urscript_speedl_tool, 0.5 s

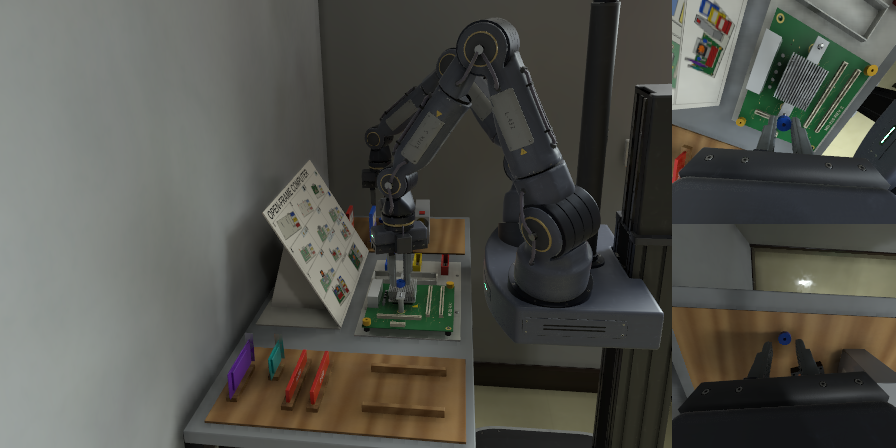R 106 633 1823, 0 100 0, 100 0 -5, 33. L 107 588 1224, 1 100 0, 99 -1 17, 20. Base. Camera 679, -2 35 94, 100 5 0

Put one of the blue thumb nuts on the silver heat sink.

speedl(in_tool([0.000, 0.000, 0.000, 0.00, 0.00, 0.00]), a=5) # right
rq_move(179) # right
speedl(in_tool([0.004, 0.002, 0.029, 0.01, 0.01, 0.00]), a=5) # left
rq_move(223) # left
set_base([0.000, 0.000, 0.000])
